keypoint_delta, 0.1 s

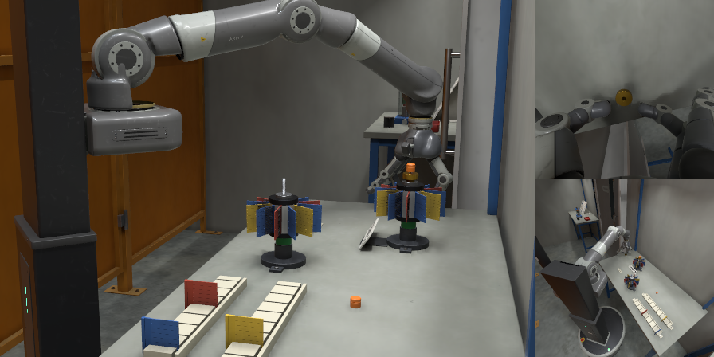R 384 394 1736, 0 100 0, -81 0 58, 41, tips 0 -33 158, 30 119 162, 0 31 160, -30 120 162. Base. Camera 1296, 0 20 98, 100 0 0

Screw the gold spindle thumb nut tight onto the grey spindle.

R500514500504499497497499503t500501500i500506494m500500500r500505495 B500500500
